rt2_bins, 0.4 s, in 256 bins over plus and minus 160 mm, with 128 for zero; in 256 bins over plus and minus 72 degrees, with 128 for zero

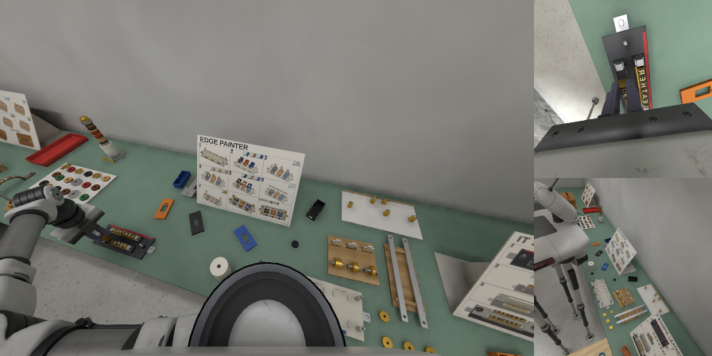R 507 581 71, 0 0 -100, 96 -27 0, 12. Base. Head 0 49. Camera 248 0 674, 66 0 -75, 0 -100 0

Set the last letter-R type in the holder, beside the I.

0 127 129 123 128 128 128 255 128 128 128 128 128
